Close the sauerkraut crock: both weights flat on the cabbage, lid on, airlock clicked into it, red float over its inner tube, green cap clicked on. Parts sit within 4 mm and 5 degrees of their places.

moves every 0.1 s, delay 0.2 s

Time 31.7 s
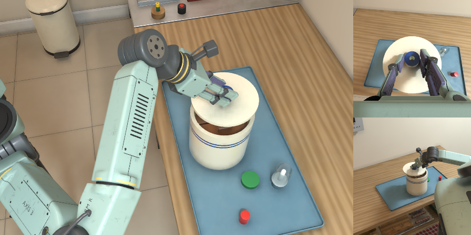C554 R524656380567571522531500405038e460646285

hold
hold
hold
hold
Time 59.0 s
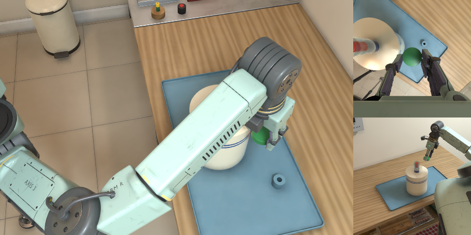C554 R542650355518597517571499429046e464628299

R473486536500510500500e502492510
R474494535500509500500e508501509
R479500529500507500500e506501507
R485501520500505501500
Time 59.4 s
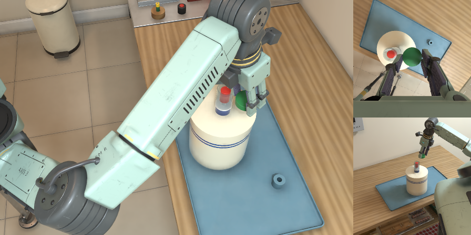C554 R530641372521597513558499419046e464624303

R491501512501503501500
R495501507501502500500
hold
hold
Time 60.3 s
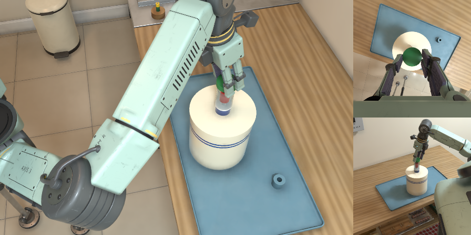C554 R525642379522597513553499415046e465623305

R500514500
R499512500
R500510500
R500509500
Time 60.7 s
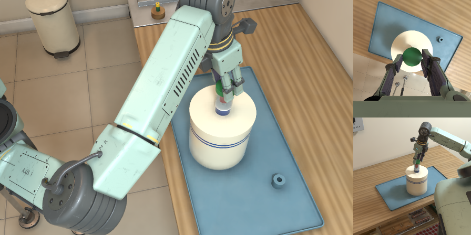C554 R525647379522597513553499415046e465625303

hold
hold
R500505500
R501501500
R500498500
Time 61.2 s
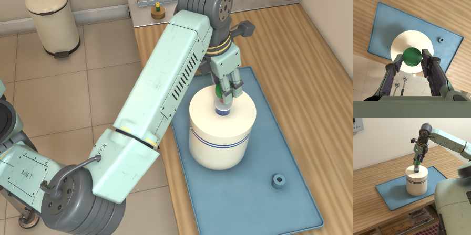C554 R525647379523596513553499415046e465625302

R500495500
hold
R500496501500500500500
hold
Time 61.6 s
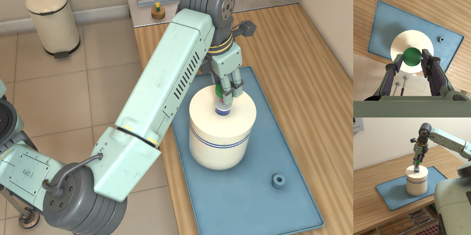C554 R525647379521597513553499415046e465625303

hold
hold
R499500500
R499503500500500500514
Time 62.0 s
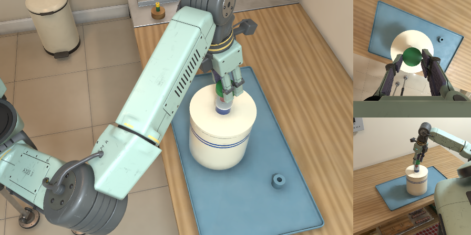C554 R525647379521597513553499415046e465625304

hold
hold
hold
hold
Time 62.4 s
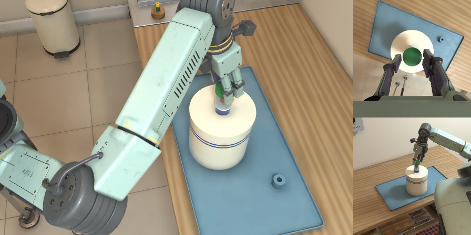C554 R525647379521597513553499415060e465625303

hold
R500490500501501499512
R498480499502502496524
R489478497503504492500e494502490
R479483495505506489532e490509479
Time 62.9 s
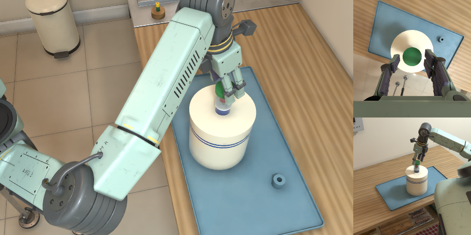C554 R525644379523596513552500415061e464623303

R473489494506507487500e480507472
R469493493506508486522e473504471
R467494492506508486500
R468494492505507486500
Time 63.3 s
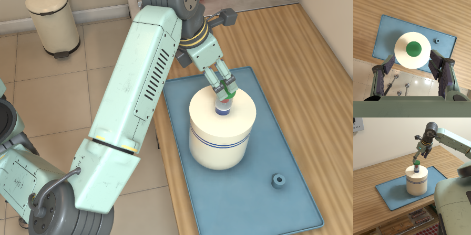C554 R515638377541590517544497410091e456626292

R470495493504507487500
R471496494503506488500
R479497495503505491500
R486498496502503495500
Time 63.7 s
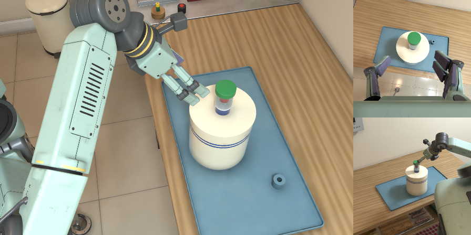C554 R500635373563576517532496405100e444627283

R493499498501502497500
R496500499
hold
hold
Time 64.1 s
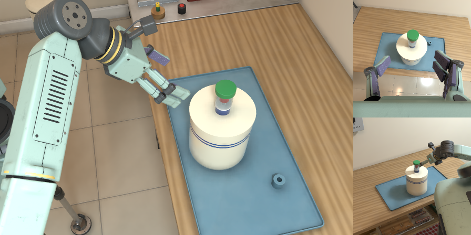C554 R496634372568571517528496404100e440627280

R500500500
hold
hold
hold
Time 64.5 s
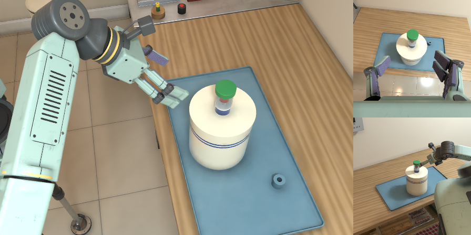C554 R495634372568572517528496404100e440627280

hold
hold
hold
hold
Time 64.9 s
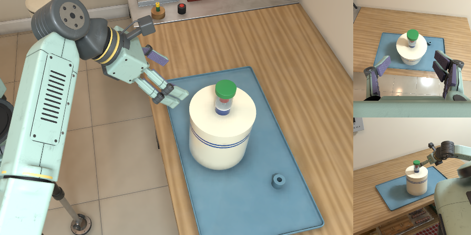C554 R495634372568572517528496404100e440627280

hold
hold
hold
hold
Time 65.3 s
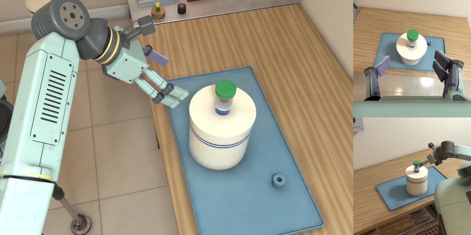C554 R495634372568572517528496404100e440627280

done
